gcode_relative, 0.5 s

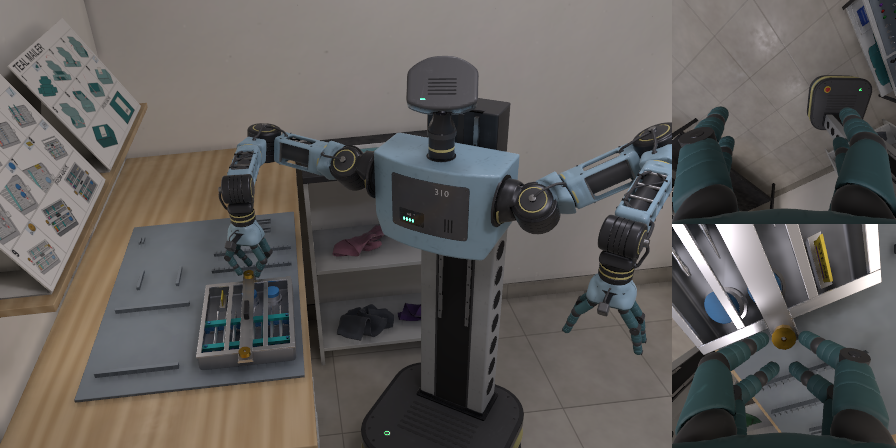R 350 -372 68, 0 1 -100, 26 -97 -1, 30, tips 17 -23 131, 19 23 131, -19 13 128, -19 -13 128. L 252 441 110, 0 0 -100, 0 -100 0, 112, tips 19 66 131, 19 -66 131, -19 -66 131, -19 66 131. Base. Camera 1334 570 980, -71 -49 -51, -53 84 -6

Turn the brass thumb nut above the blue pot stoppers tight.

T1 G91 G1 X0.7 Y1.0 Z18.9 A0.0 B0.0 C0.0 S42.3
T1 M100 (thumb) 0.6 -6.2 0.0
T1 M100 (index) 0.0 6.0 0.1
T1 M100 (middle) 0.0 10.5 1.7
T1 M100 (ring) 0.0 -10.6 1.7
